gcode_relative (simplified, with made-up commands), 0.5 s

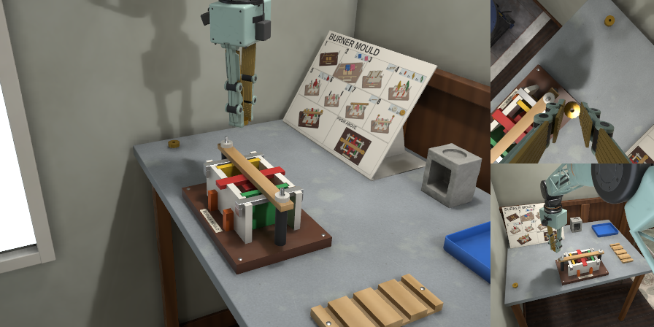R 1001 209 177, 1 1 -100, 80 60 1, 30. Base. Camera 580 -729 571, 37 81 -45, 91 -41 0

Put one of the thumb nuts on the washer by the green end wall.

G91 G1 X-18.3 Y-118.0 Z19.4 A-0.1 B0.2 C11.1 S17.8
